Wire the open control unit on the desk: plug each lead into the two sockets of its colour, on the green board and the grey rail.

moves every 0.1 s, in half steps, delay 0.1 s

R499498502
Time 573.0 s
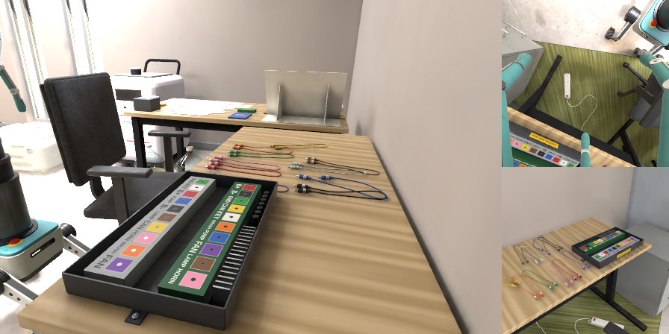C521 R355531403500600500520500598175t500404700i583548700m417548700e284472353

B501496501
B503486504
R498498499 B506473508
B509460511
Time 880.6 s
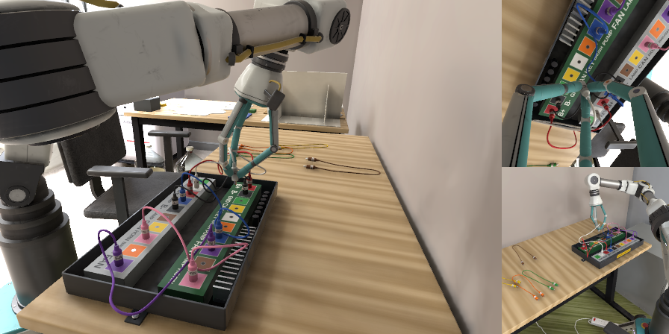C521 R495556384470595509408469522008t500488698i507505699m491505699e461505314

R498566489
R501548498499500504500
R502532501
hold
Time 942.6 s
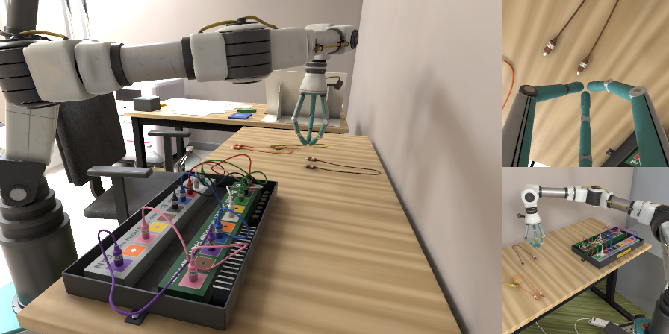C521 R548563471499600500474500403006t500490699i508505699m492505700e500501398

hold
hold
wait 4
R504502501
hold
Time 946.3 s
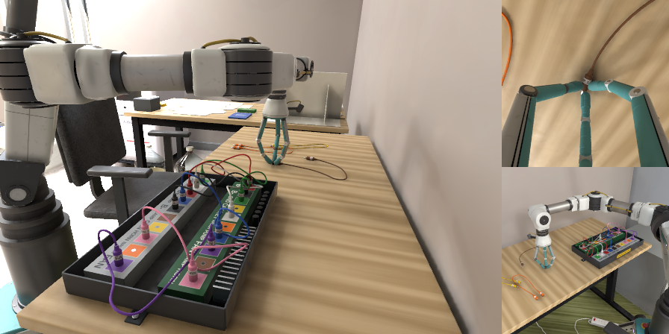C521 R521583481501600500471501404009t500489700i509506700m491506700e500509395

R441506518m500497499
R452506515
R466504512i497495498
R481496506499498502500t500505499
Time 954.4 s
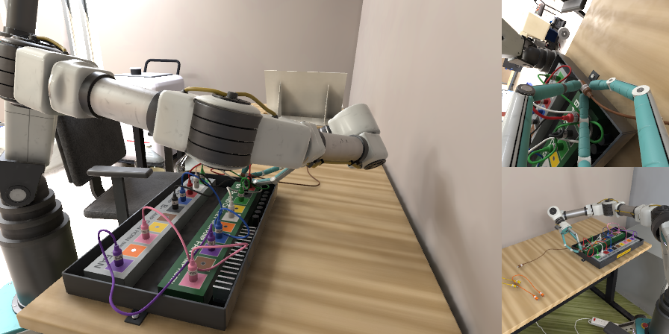C521 R502575428418553521551585488014t500486700i512508699m489504699e493528359

Rm504500500
Ri500499500m505500500
Rt500504499i496498498m505500498
Rt500507498i492495497m509498497
hold
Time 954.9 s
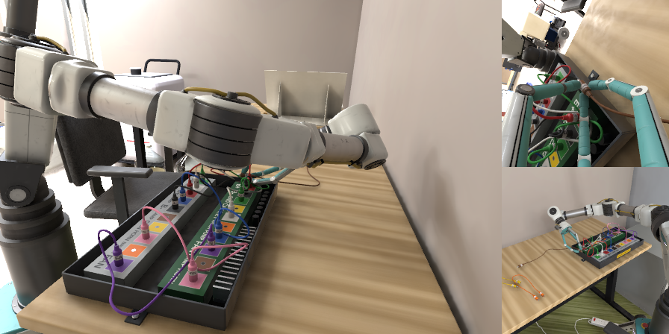C521 R502575428418553520551585487012t500486700i511506700m490503699e493528359

hold
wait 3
R501496503t500511497i487493495m513495495
R501482503t500517494i480488491m521491491
R504456506500500494500t500518493i477487489m523489489
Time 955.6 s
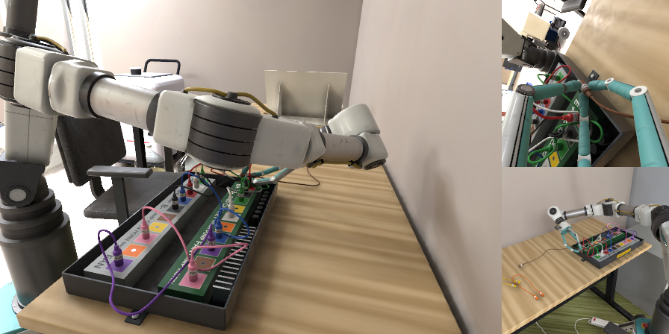C521 R502575428418553520551585487010t500487699i510506700m491503699e493528359

R509428510499502485500t500517493i477486489
R515396518498502470500
R521374524498504457500e497418473
R527356533498506446500e495406477
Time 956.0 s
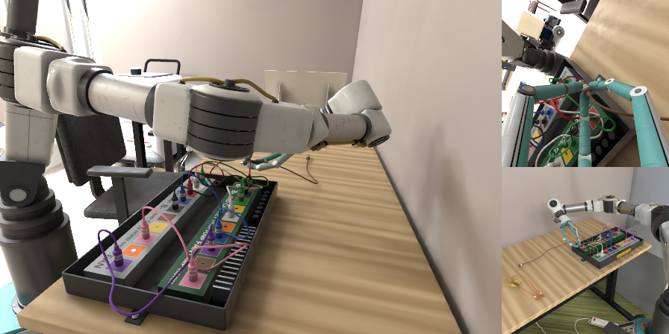C521 R504564430423560521558580487008t500490698i509506699m492503699e494522357

R532348536498508438500e493400483
R538350537498508434500
R546356531498508434500
R562372522498508434500
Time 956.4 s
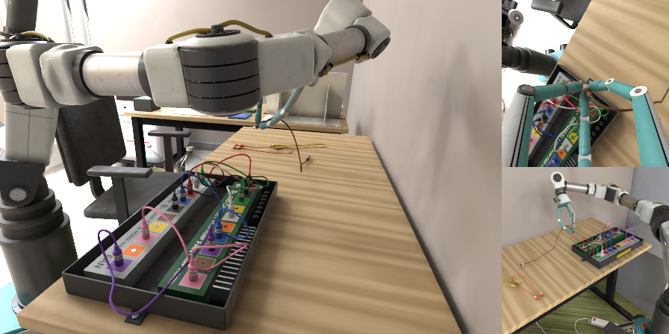C521 R511538435451584522583553483008t500490698i509506699m492503699e493505355

R580390513500508434500
R597406500499508436500
R609418491498508438500e481440489
R615428487498508438500
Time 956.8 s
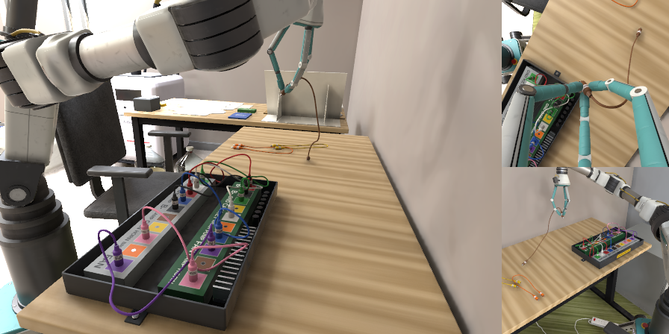C521 R527518438490597523596515478008t500490698i509506699m492503699e492491358

R612434482500508441500
R593442469499506447500
R571456453500504458500
R536474428500504470500
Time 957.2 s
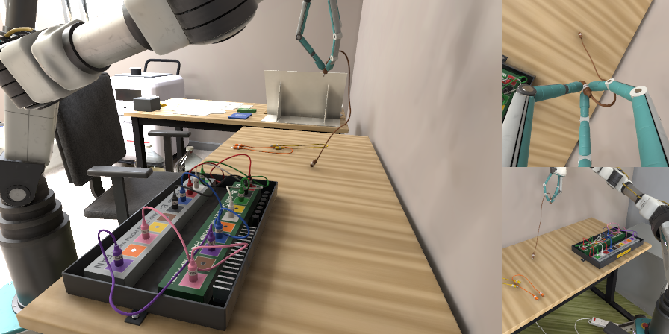C521 R549504434526594522594480474008t500490698i509506699m492503699e489483356

R507488407500502481500
R483500392
R471506384
R465510382
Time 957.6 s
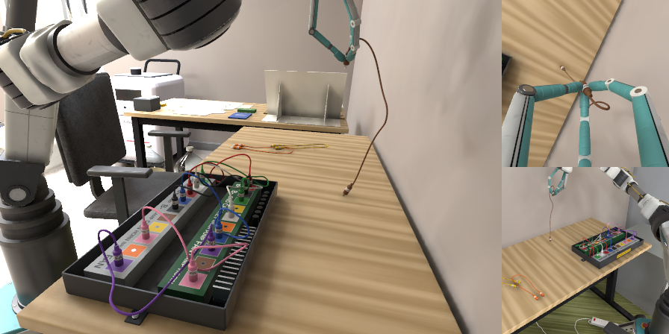C521 R554500418540589522590467472008t500490698i509506699m492503699e484486343

R463510381
R463510381
R464510379
R466510380
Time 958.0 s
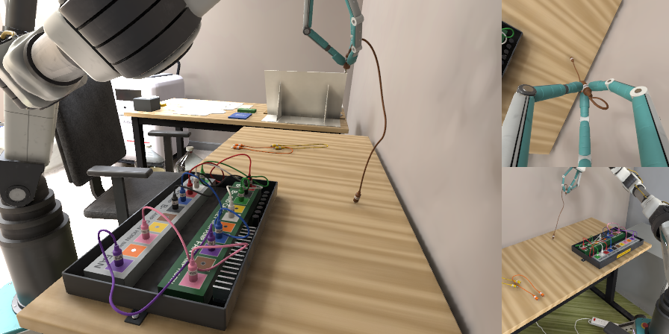C521 R547502396540589522590466472008t500490698i509506699m492503699e474493328

R465510382
R465510382
R464510379
R464510379
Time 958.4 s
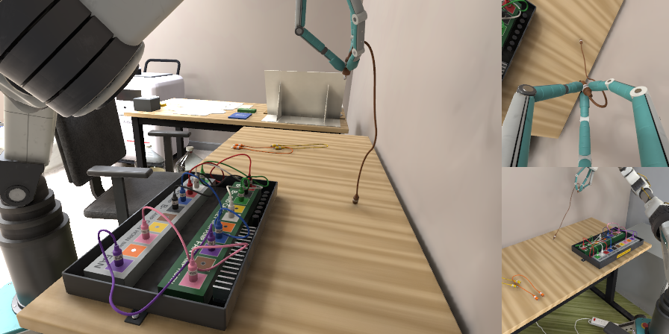C521 R540503373540589522590467472008t500490698i509506699m492503699e463500316

R463510381
R460514389497500501500
R454524401495498502500e441542462
R443542427490496503500e440548464
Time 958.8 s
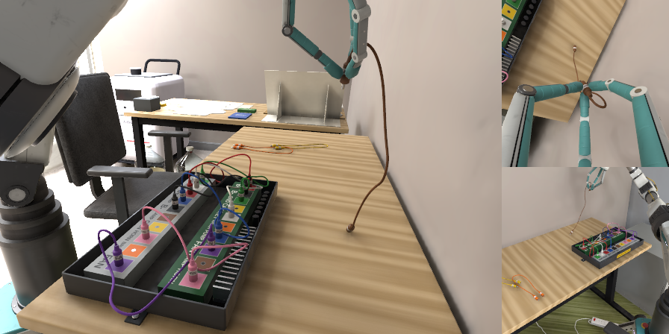C521 R533505351540589522590467472008t500490698i509506699m492503699e453506308

R431560455488492504500e434554464
R416578486483488507500e422554469
R405594505480486510500
R400604518479486512500
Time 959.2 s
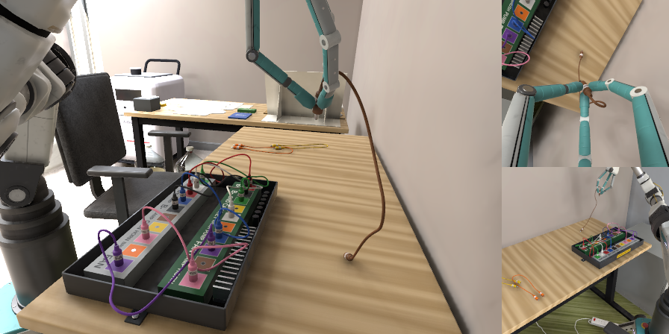C521 R521514340537591518592467479008t500490698i509506699m492503699e442514303

R399606522479484512500e368504465
R400606520480484510500e339464463
R400608520480484508500e328450470
R404612521483486500500
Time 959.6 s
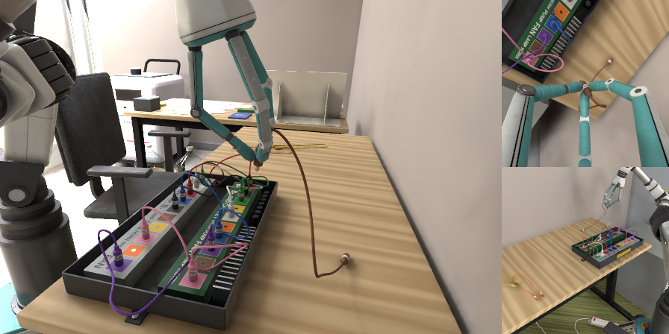C521 R503533342531595509595470491008t500490698i509506699m492503699e424518297

R421610519487490494500
R446606515491494488500
R463600510494496487500e387544509
R478586509498498489500
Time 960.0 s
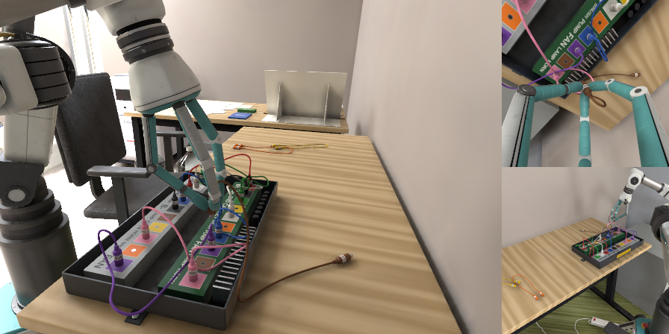C521 R488552344533594501594467500008t500490698i509506699m492503699e399515295

R489570507500498494500
R496550505
R501532504
R501516503
